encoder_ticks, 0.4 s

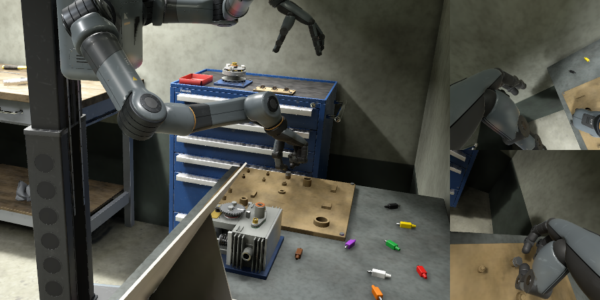R joints 33 37 -52 96 28 -55 21, 610 -86 29, 8 -12 -99, 81 58 0, 7, tips 17 30 108, 25 63 109, 6 44 75, -13 40 67. L joints 81 39 -57 104 55 -95 74, 606 -12 362, 0 0 -100, -100 0 0, 96, tips 17 13 122, 29 -106 123, 6 -107 125, -18 -107 121. Torso joints 745. Base. Camera 523 -1417 522, -7 95 -32, 99 9 4
2423,2466,1460,3139,2371,1420,2287,7,17,30,108,25,63,109,6,44,75,-13,40,67,2964,2493,1401,3227,2671,967,2886,96,17,13,122,29,-106,123,6,-107,125,-18,-107,121,745,0,0,2048

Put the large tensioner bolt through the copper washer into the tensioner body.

2417,2459,1454,3121,2362,1436,2286,7,17,30,108,25,64,109,6,44,75,-13,40,67,2964,2493,1401,3227,2671,967,2886,96,17,13,122,29,-106,123,6,-107,125,-18,-107,121,745,0,0,2048
